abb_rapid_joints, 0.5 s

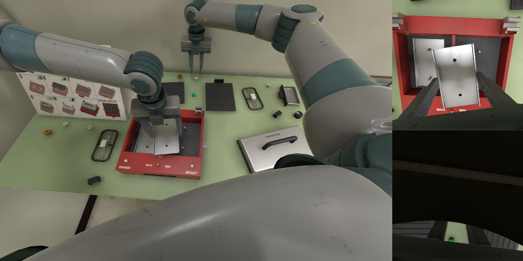R joints 84 30 -92 72 -93 84 -114, 728 -228 55, 0 0 -100, -40 -91 0, 33. L joints 97 14 -102 128 89 -78 100, 400 0 106, 0 0 -100, -22 -98 0, 89. Torso joints 741. Base. Camera 119 -22 588, 46 -15 -87, -32 -95 0
T_ROB_R: MoveAbsJ [84.1,30.4,-92.0,72.4,-93.5,83.6,-113.9], vmax, fine, tool0;
T_ROB_R: g_MoveTo 33.2;
T_ROB_L: MoveAbsJ [96.7,14.5,-102.2,127.6,88.8,-77.9,99.9], vmax, fine, tool0;
T_ROB_L: g_MoveTo 89.4;
Set_torso [741.2];
Set_base [0.0,0.0,0.0];

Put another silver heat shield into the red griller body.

T_ROB_R: MoveAbsJ [84.2,30.4,-92.0,72.4,-93.5,83.7,-113.8], vmax, fine, tool0;
T_ROB_L: MoveAbsJ [92.8,5.6,-103.7,120.8,84.9,-76.9,92.4], vmax, fine, tool0;
T_ROB_L: g_MoveTo 80.4;
Set_base [0.1,0.1,0.0];
